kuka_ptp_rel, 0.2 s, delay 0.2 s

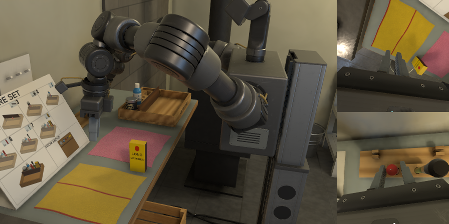R joints 109 12 -119 77 -51 -7 -30, 737 -123 83, 57 7 -82, 12 -99 0, 36. L joints 150 47 -135 110 -80 32 -30, 462 411 223, 8 2 -100, 18 -98 -1, 14. Torso joints 670. Base. Camera 111 1134 638, 19 -90 -40, -98 -22 3

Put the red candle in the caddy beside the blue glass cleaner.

R: PTP_REL {A1 0.02, A2 0.03, A3 0.01, A4 -0.03, A5 -0.03, A6 0.09, A7 -0.04}
R: GRIP(28.9)
